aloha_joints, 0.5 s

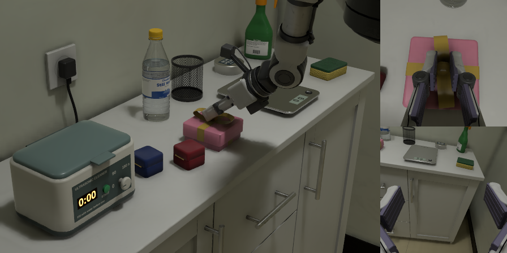R joints 104 40 94 93 -77 -6, 591 -341 208, 69 72 -7, 71 -67 20, 96. L joints 95 -7 75 -107 -40 -25, 695 312 67, 51 57 -65, 74 -67 0, 16. Torso joints 780. Camera -539 565 646, 89 -15 -44, -15 -99 2
[1.658, -0.119, 1.305, -1.871, -0.699, -0.438, 0.17, 1.812, 0.703, 1.648, 1.630, -1.339, -0.105, 1.00, 0.780]

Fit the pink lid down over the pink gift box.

[1.660, -0.119, 1.310, -1.872, -0.700, -0.436, 0.36, 1.812, 0.702, 1.649, 1.630, -1.338, -0.105, 1.00, 0.780]
